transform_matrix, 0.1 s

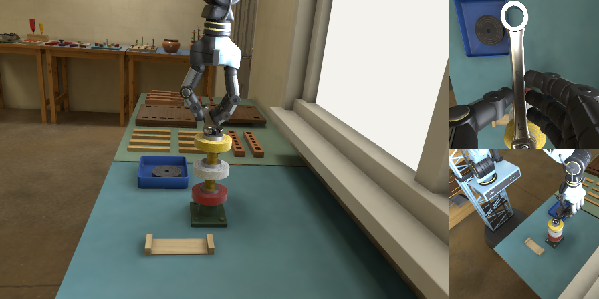R 700 102 217, -1 0 -100, 100 -6 -1, 14, tips 0 -26 176, 30 8 175, 0 11 176, -30 15 177. Camera 617 -749 441, 14 93 -34, 99 -12 8
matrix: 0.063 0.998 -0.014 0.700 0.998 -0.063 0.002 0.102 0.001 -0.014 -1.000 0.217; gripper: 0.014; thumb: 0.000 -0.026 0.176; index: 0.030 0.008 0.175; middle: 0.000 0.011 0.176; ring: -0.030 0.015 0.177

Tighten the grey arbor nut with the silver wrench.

matrix: -0.016 1.000 -0.001 0.696 1.000 0.016 0.002 0.102 0.002 -0.001 -1.000 0.218; gripper: 0.000; thumb: 0.000 0.000 0.166; index: 0.030 0.004 0.174; middle: 0.000 0.004 0.173; ring: -0.030 0.005 0.173
